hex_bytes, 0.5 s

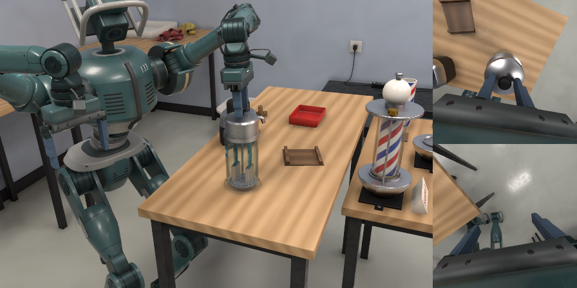R -320 415 847, 0 100 0, -72 0 -69, 110. L 49 414 1066, 6 100 -4, -35 -1 -94, 39. Base. Camera 644, -2 43 90, 100 4 0

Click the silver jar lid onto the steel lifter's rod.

8008008008008008000008167F36AC80F7F97FE5EF800800800
